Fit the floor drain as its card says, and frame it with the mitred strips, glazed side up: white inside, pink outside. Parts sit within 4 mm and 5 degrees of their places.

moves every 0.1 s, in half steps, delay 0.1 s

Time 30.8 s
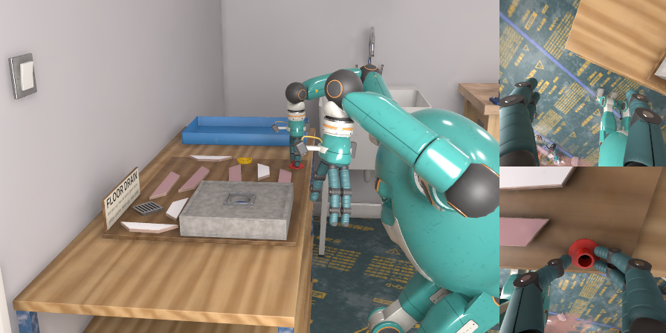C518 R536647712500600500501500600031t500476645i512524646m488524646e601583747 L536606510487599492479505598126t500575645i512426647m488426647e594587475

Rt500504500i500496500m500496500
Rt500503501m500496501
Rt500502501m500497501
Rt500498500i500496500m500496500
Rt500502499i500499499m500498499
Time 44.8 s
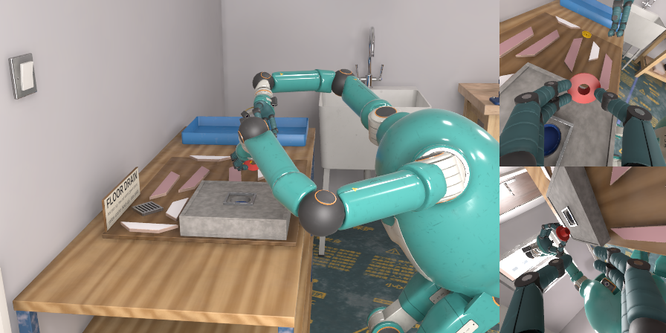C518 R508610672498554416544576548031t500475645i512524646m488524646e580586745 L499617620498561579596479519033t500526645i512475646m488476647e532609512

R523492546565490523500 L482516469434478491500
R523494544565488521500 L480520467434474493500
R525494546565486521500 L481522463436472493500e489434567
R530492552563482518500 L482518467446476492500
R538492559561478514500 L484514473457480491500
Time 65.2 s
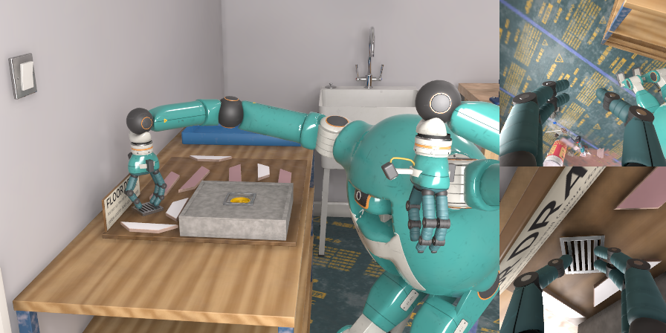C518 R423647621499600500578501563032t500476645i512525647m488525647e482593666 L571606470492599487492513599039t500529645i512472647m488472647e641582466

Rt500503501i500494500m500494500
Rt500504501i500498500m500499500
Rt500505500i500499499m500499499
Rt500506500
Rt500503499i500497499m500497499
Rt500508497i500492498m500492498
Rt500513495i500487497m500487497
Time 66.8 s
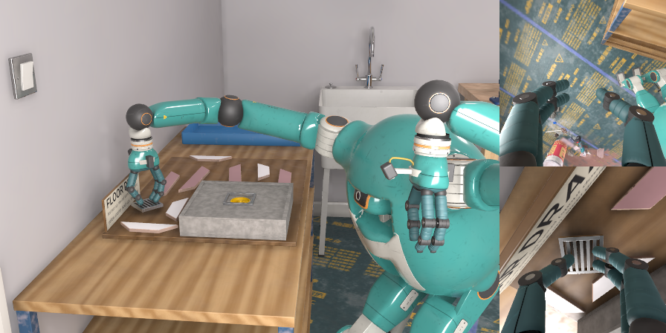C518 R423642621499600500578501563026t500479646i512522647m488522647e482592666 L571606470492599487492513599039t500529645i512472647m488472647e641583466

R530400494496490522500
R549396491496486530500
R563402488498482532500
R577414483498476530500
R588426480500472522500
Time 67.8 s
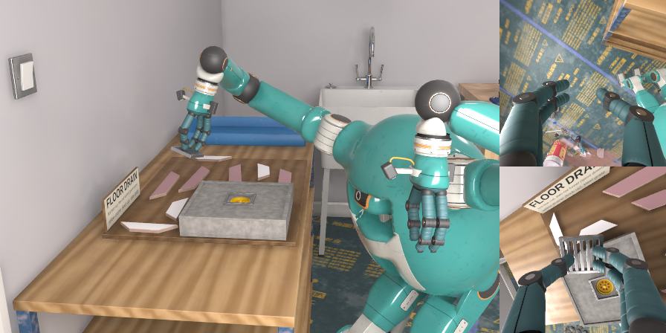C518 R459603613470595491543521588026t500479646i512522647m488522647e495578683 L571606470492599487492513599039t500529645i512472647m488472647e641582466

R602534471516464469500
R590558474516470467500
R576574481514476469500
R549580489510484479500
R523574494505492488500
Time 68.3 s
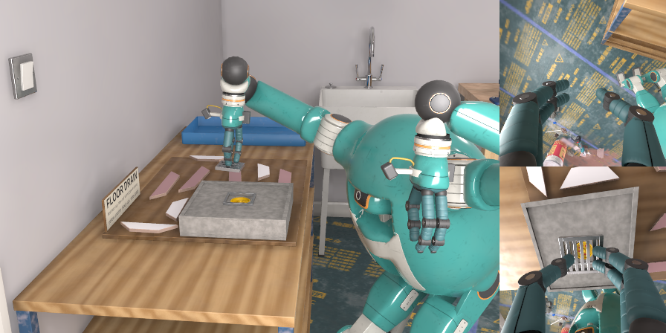C518 R486615607495600498518503598026t500479646i512522647m488522647e491578678 L571606470492599487492513599039t500529645i512472647m488472647e641582466

R508556497
R502538498
R500522500e504500506
R500514500
R500506500
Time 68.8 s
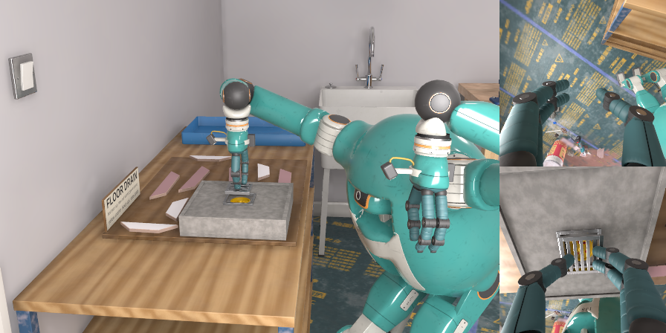C518 R489628606500600501514499599026t500479646i512522647m488522647e490582679 L571606470492599487492513599039t500529645i512472647m488472647e641582466

hold
hold
R500510496
R502520494
R502520496
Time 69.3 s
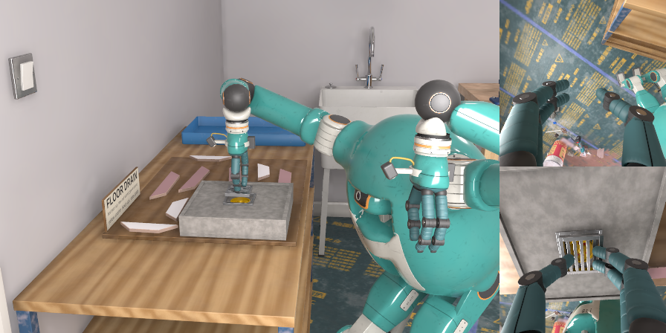C518 R489630606500600500514500599026t500479646i512522647m488522647e490582679 L571606470492599487492513599039t500529645i512472647m488472647e641583466

R500516498
R500512498
R500510500
hold
hold
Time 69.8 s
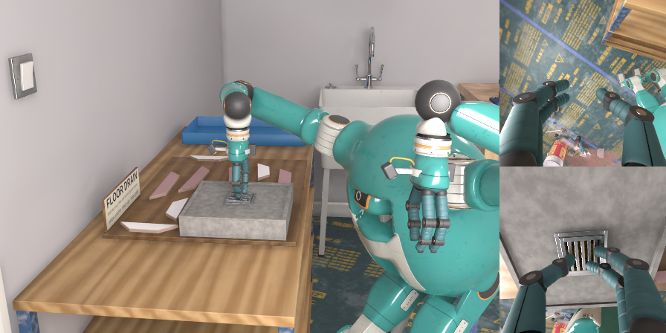C518 R489634605500600500514500599020t500481645i512524647m488511643e490584679 L571606470492599487492513599039t500529645i512472647m488472647e641583466

hold
Rt500512495i500486496m500501501
R500498502t500506497i500491497m500506502
Rt500498500i500497499m500511503
R500496500t500496500i500499499m500512503
Rt500496500
hold
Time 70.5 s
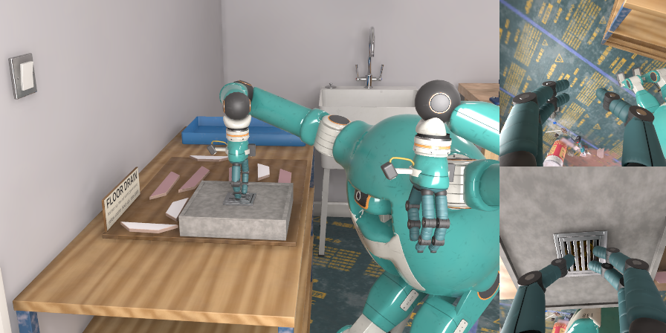C518 R489634605500600500514500599024t500479645i512522647m488518646e490584679 L571606470492599487492513599039t500529645i512472647m488472647e641583466

R500500500
hold
R500498500
R500486500
R496474500498500502500
R472472492493500514500
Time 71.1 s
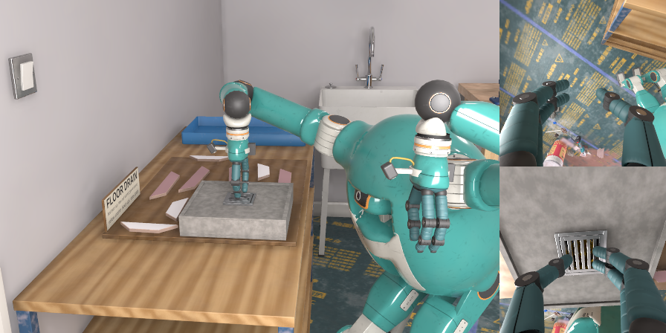C518 R489633605500600500514500599029t500476645i512523646m488522647e490583678 L571606470492599487492513599039t500529645i512472647m488472647e641583466

R445478484488500525500
R417486476484500533500
R398492473483502535500
R388498470488502527500e493502489
R386504468493502518500
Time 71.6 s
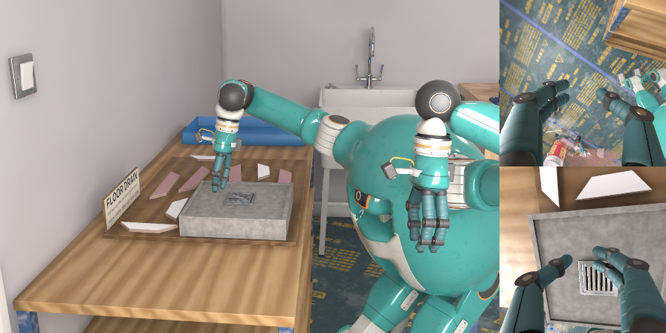C518 R472627600478597489513514598029t500476645i512523646m488522647e490583679 L571606470492599487492513599039t500529645i512472647m488472647e641583466

R386508466
R388516468500502500500
R402518471507502486500
R421520476512502475500
R431522477512500471500
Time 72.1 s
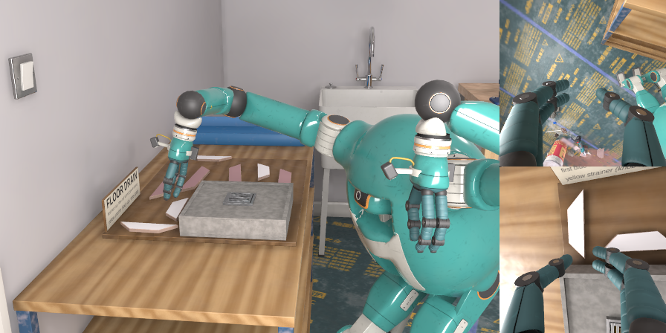C518 R442630592475596489514515598029t500476645i512523646m488522647e483586666 L571606470492599487492513599039t500529645i512472647m488472647e641582466

R443534480512500471500
R455546485512500471500
R474546492509500481500
R490538497
R498528502
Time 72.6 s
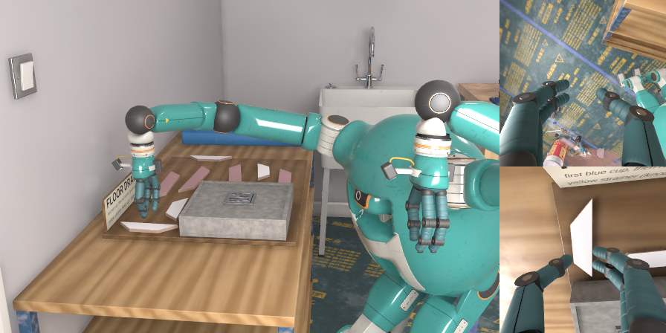C518 R429639587500600500516500599029t500476645i512523646m488522647e478592642 L571606470492599487492513599039t500529645i512472647m488472647e641582466

R500518502
R500510500
hold
hold
hold
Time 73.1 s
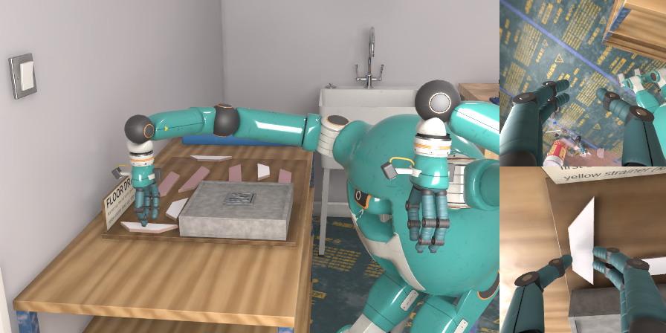C518 R429644588500600500516500599029t500476645i512523646m488522647e478594643 L571606470492599487492513599039t500529645i512472647m488472647e641582466

R496508502500502500500
R494516504
R496518502
R498512500
hold
hold
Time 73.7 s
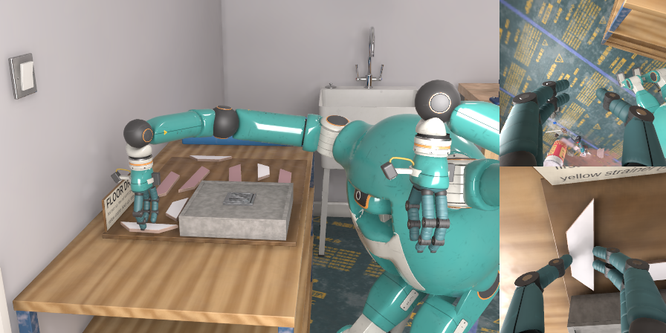C518 R428647588500600500517500598029t500476645i512523646m488522647e477595643 L571606470492599487492513599039t500529645i512472647m488472647e641582466

R500500500
hold
Rt500503500i500496500m500496500
Rt500504500i500495500m500495500
Rm500495500
Rt500504500i500495500m500495500
Rt500504500i500495500m500495500
Rt500501499i500498499m500498499
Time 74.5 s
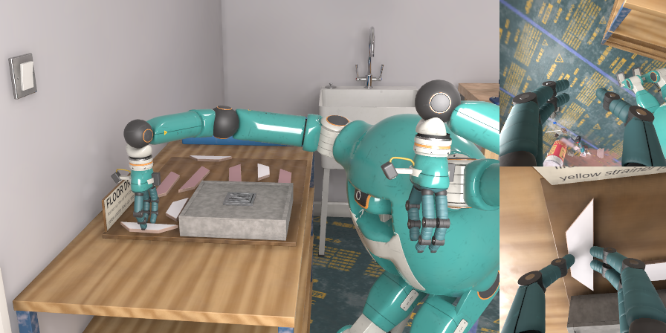C518 R428647588500600500517500598022t500480646i512518647m488518647e477595643 L571606470492599487492513599039t500529645i512472647m488472647e641582466

Rt500507497i500494497m500494497
Rt500513495i500490496m500489496
Rt500515495i500489496m500488496
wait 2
R500492500t500515494
R500480500i500488496
R500462500
R502448500
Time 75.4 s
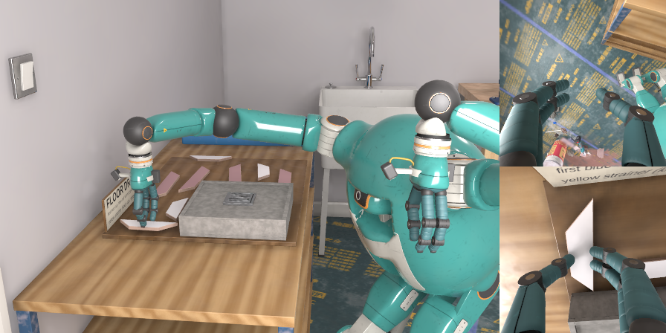C518 R428644588500600500517500598022t500479645i512518647m488518647e478595643 L571606470492599487492513599039t500529645i512472647m488472647e641582466

R506426502498496504500
R512412505495488512500
R525424512494474522500
R539450519492462530500e518470589
R550468524496452532500
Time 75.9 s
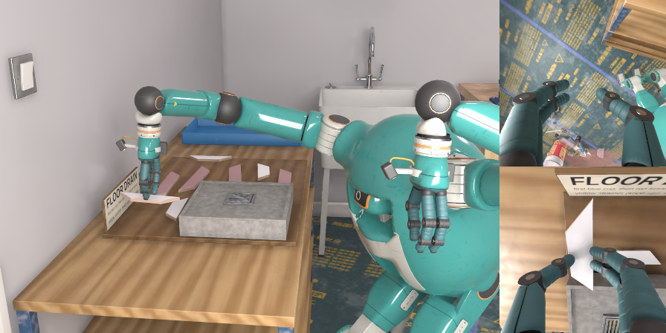C518 R432626590488599496503505600022t500479645i512518647m488518647e480586648 L571606470492599487492513599039t500529645i512472647m488472647e641582466

R558474526500444530500
R562480526507440521500
R564488527513438511500
R564492527518436505500
R564496527520434503500
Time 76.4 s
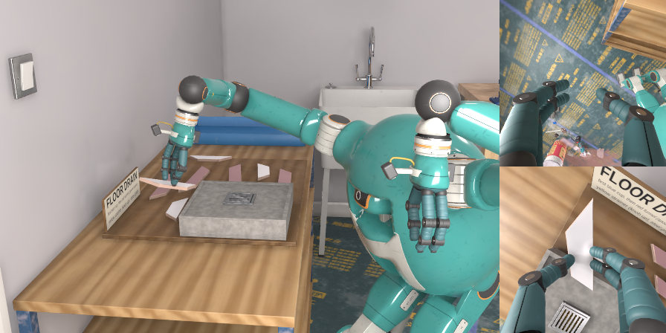C518 R448620597473595489451496587022t500479645i512518647m488518647e486583670 L571606470492599487492513599039t500529645i512472647m488472647e641582466

R564500527520436501500
R562504526520438497500
R558508526519440487500
R554512524520442479500e505498508
R545516519518450477500e500498498
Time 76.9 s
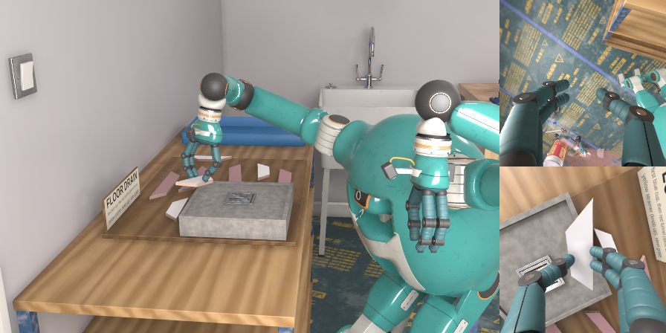C518 R465621604482598492411487543022t500479645i512518647m488518647e490583678 L571606470492599487492513599039t500529645i512472647m488472647e641582466

R535518515514460479500e498502498
R525520510509472483500e496504496
R516520507507482486500
R508518505505490490500
R504514502
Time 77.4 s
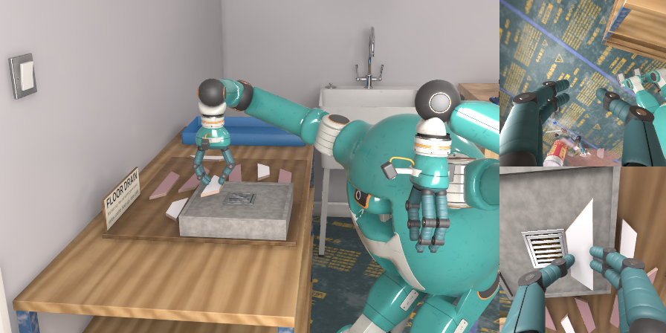C518 R473627608499600500401499515022t500479645i512518647m488518647e490583678 L571606470492599487492513599039t500529645i512472647m488472647e641582466

R502508500
R502502500500500500500
hold
hold
R500512498
R502526496
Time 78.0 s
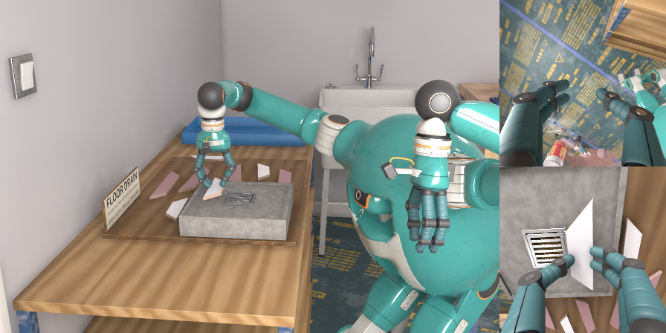C518 R473628608500600500401500514022t500479645i512518647m488518647e489584678 L571606470492599487492513599039t500529645i512472647m488472647e641582466

R502528496
R502520500
R500514500
R500510500
hold
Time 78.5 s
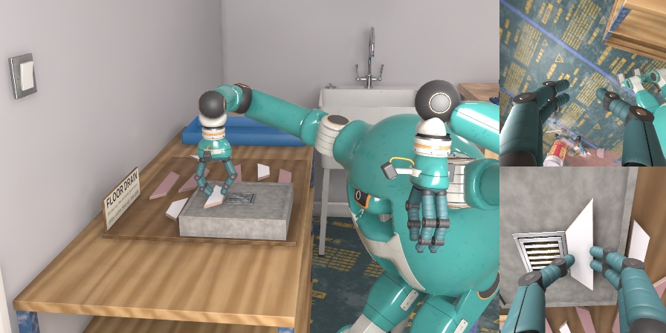C518 R474634607500600500401500514022t500479645i512518647m488518647e489586679 L571606470492599487492513599039t500529645i512472647m488472647e641582466

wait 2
Rt500513495i500490496m500489496
Rt500507498i500496498m500495498
Rt500499499i500502499m500502499
Rt500497500i500504500m500504500
Rt500496500i500505500m500505500
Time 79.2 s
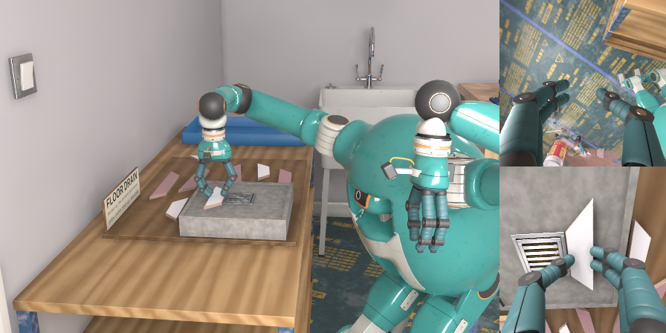C518 R474635607500600500401500514022t500479645i512519646m488519646e489586679 L571606470492599487492513599039t500529645i512472647m488472647e641582466

hold
R500498500t500499500i500502500m500502500
hold
hold
hold
R500486500
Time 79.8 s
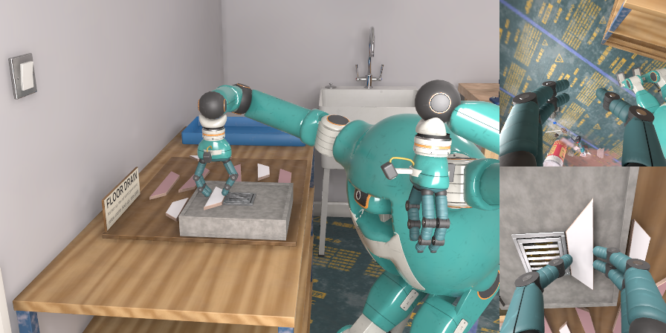C518 R474634607500600500401500514030t500476645i512523646m488523647e489586679 L571606470492599487492513599039t500529645i512472647m488472647e641582466

R496472504500500502500
R480472525497510510500
R466482552495520518500
R462488582492530522500
R465492604492536524500
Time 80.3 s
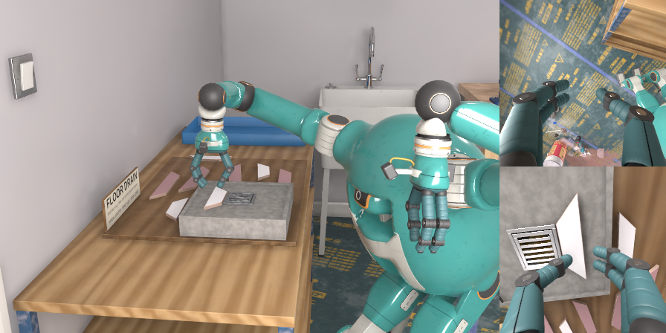C518 R469629612493600498402494521030t500476645i512523646m488523647e492585684 L571606470492599487492513599039t500529645i512472647m488472647e641582466

R476494615494538522500
R488498617499538518500
R496500618501538514500
R502500618499538510500e590502559
R510502617500540504500
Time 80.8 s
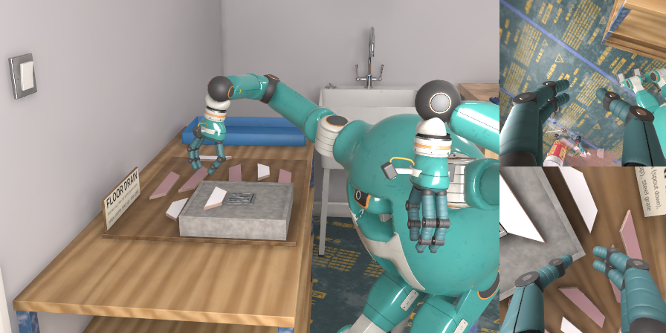C518 R463628642475597500418478553030t500476645i512523646m488523647e515583706 L571606470492599487492513599039t500529645i512472647m488472647e641582467

R516502615500540502500
R512504617500540502500
R504506617500542504500
R496508616500542506500e561504516
R490508616502540506500e551506514
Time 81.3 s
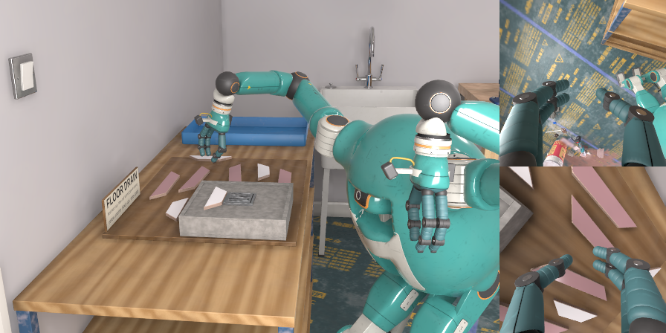C518 R465629675473596509444477580030t500476645i512523646m488523647e538583716 L571606470492599487492513599039t500529645i512472647m488472647e641582466

R486510615500540506500e540500507
R486512615496540502500e528500504
R486514615492540497500e510504503
R486516617489540491500e492500499
R486522615485538485500e472500496
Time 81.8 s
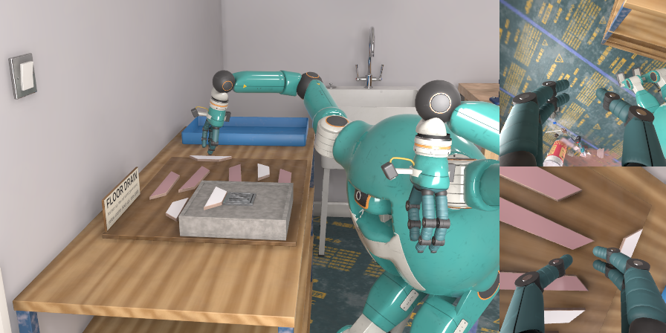C518 R462632706476596515479479595030t500476645i512523646m488523647e547585718 L571606470492599487492513599039t500529645i512472647m488472647e641582466

R486528611481536481500e453502491
R485530593481532481500e441504488
R489530573483526483500e437506485
R490528549487518487500
R496524530493510491500
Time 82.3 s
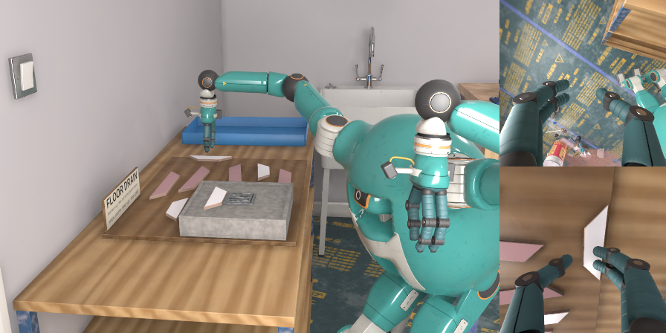C518 R459639733495600504508497600030t500476645i512523646m488523647e534585716 L571606470492599487492513599039t500529645i512472647m488472647e641582466

R497518514
R500514506500502498500
R500508502
hold
hold
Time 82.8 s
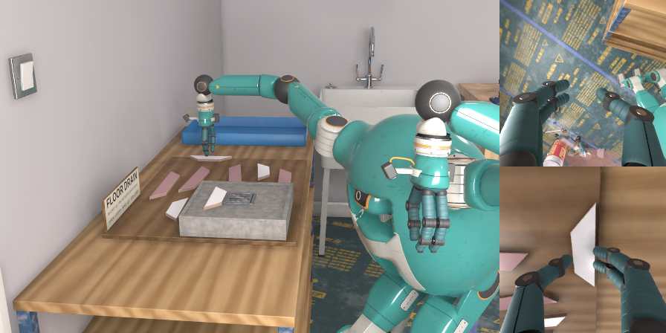C518 R458644738500600500513500599030t500476645i512523646m488523647e528586714 L571606470492599487492513599039t500529645i512472647m488472647e641582466

hold
R506508502
R510518505500502500500
R506518504
R502514502
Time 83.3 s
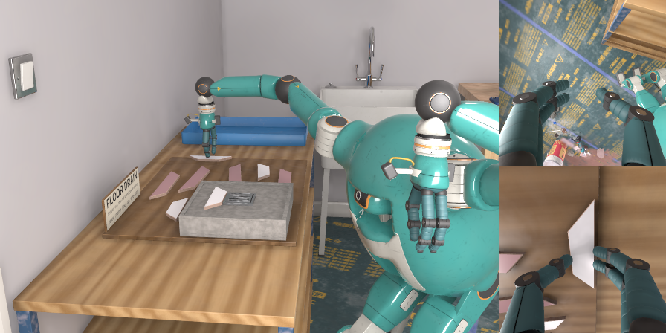C518 R460646738500600500514500599030t500476645i512523646m488523647e529586714 L571606470492599487492513599039t500529645i512472647m488472647e641582466

hold
R500502500
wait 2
Rt500504500i500496500m500495500
hold
Ri500496500m500495500
Rt500504500i500496500m500495500
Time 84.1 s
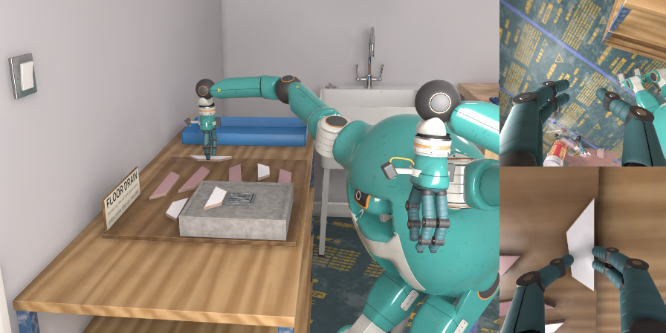C518 R460647738500600500514500599025t500479645i512521646m488521647e530586714 L571606470492599487492513599039t500529645i512472647m488472647e641582466

Rt500504500i500496500m500495500
Rt500499500i500499500
Rt500505498i500497499m500495498
Rt500511496i500492497m500491496
Rt500516494i500489496m500488495
hold
Rt500515494
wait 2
R500492498500500502500
R500482494502500502500
R505470484506500506500
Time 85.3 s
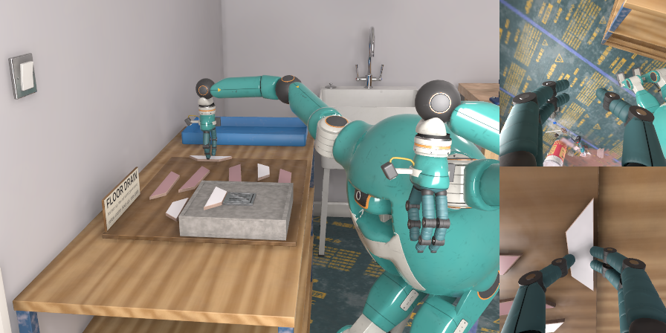C518 R460647738500600500514500599022t500480645i512519647m488519647e530586715 L571606470492599487492513599039t500529645i512472647m488472647e641582466

R510462469509500511500
R520454445515500517500e567494517
R523454423519500521500e577494515
R529458408516500523500e573494511
R531466398515500521500e560490504
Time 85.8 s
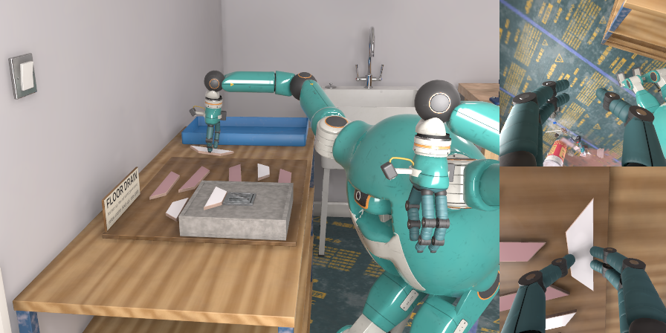C518 R463636727487599511514491599022t500480645i512519647m488519647e544584718 L571606470492599487492513599039t500529645i512472647m488472647e641582466

R532474392509500517500e540498503
R532478388501498510500
R530480388494498504500
R530484388490500497500
R506488388488498497500e452500497
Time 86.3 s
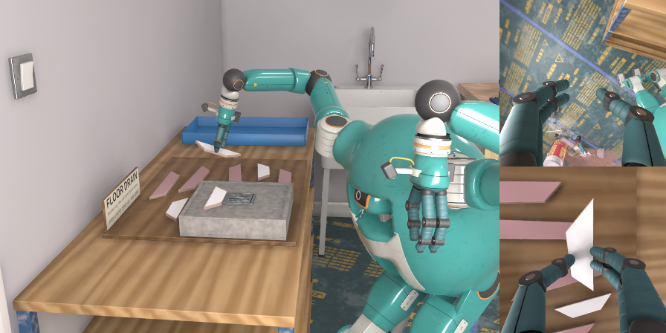C518 R471629698474595517515487598022t500480645i512519647m488519647e553582718 L571606470492599487492513599039t500529645i512472647m488472647e641582466

R478490390488498499500e424502491
R472492390488498499500e415500484
R486494389490498497500e417500480
R506494388490498495500e423500479
R524496389489498491500e428502475
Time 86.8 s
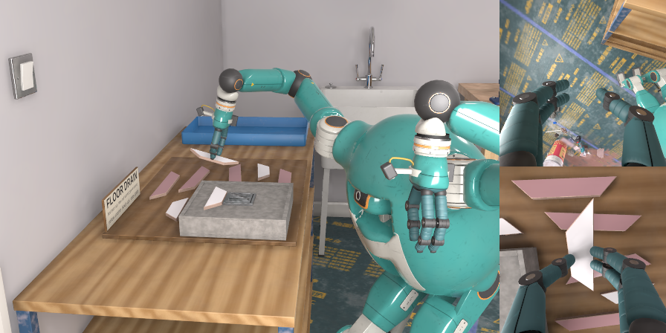C518 R469626668475597508514496599022t500480645i512519647m488519647e536582715 L571606470492599487492513599039t500529645i512472647m488472647e641582466

R536498390489500483500
R544500393492500477500
R552502395494500477500
R555502402497500480500
R554504418499500484500
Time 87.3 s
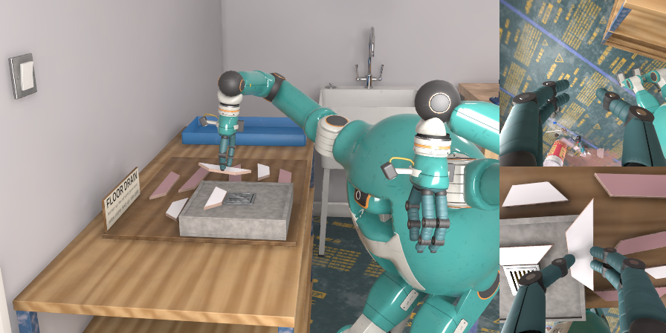C518 R480626638490599500514501599022t500480645i512519647m488519647e514583705 L571606470492599487492513599039t500529645i512472647m488472647e641582466

R547506437499500490500
R537506459498500494500
R526506472500500496500
R517506483
R511506489
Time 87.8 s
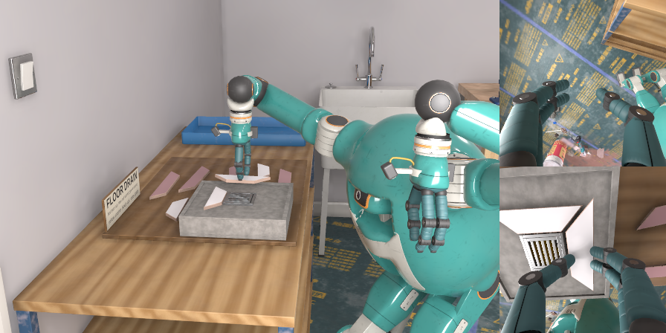C518 R491627623499600500514500599022t500480645i512519647m488519647e501584695 L571606470492599487492513599039t500529645i512472647m488472647e641582466

hold
hold
hold
R496512496500500498500
R494524494
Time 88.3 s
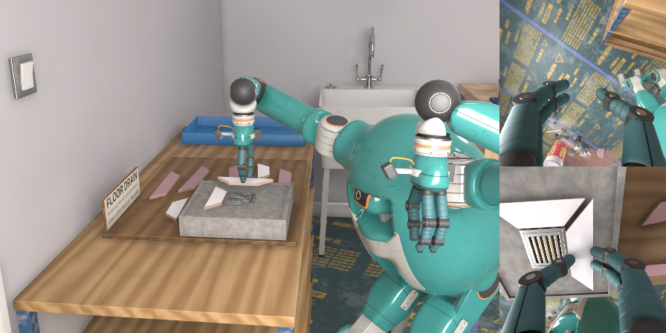C518 R493629621499600500514500599022t500480645i512519647m488519647e500584694 L571606470492599487492513599039t500529645i512472647m488472647e641582466

R494526496
R498520498
R500514500
R500510500
hold
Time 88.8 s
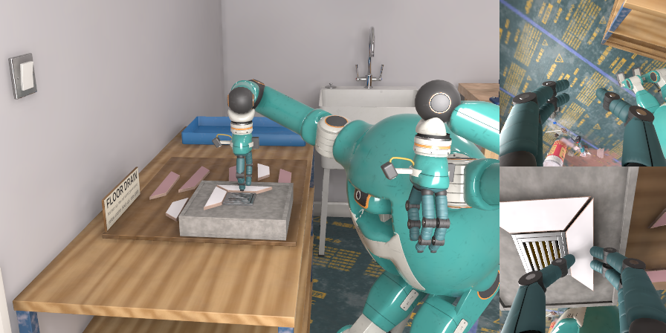C518 R492634621500600500514500599022t500480645i512519647m488519647e500585694 L571606470492599487492513599039t500529645i512472647m488472647e641582466

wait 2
Rt500513495i500490497m500489496
Rt500507497i500496498m500495498
R500498500t500499500i500502500m500502500
Rt500496500i500504500m500504500
Ri500504500m500504500
hold
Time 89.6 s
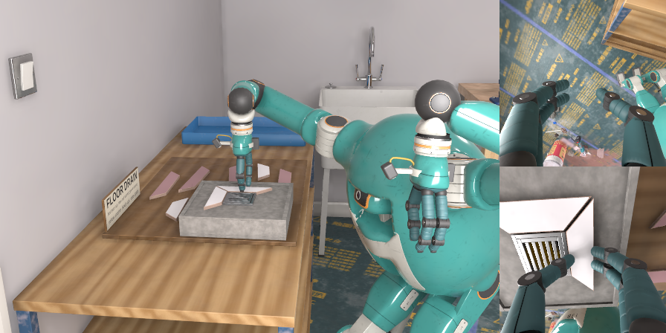C518 R492634621500600500514500599026t500478645i512521646m488521647e500585694 L571606470492599487492513599039t500529645i512472647m488472647e641582466

hold
hold
hold
R500498500
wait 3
R500488500
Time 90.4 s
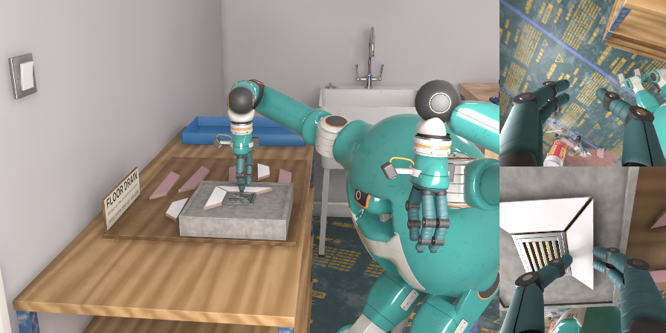C518 R492634621500600500514500599030t500476645i512523646m488523647e500585694 L571606470492599487492513599039t500529645i512472647m488472647e641582466

R500476504
R491472517500510504500
R479472537499522508500
R470468560499534510500
R465460576497542510500
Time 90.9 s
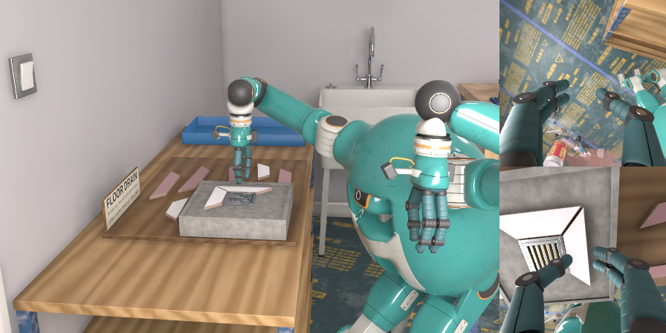C518 R490629624497600500522501598030t500476645i512523646m488523647e503584696 L571606470492599487492513599039t500529645i512472647m488472647e641582466

R466456586497548510500
R470456586499548510500e563496543
R477462577499542510500e552502532
R484470559499534508500
R492484533500520506500
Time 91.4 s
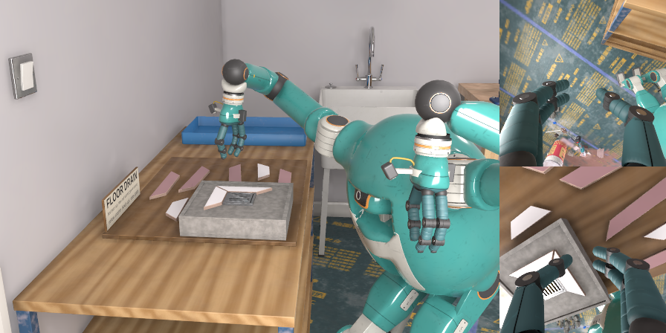C518 R481618646488599501559507581030t500476645i512523646m488523647e520582708 L571606470492599487492513599039t500529645i512472647m488472647e641582466

R497494512
hold
hold
B500500499
B501503490
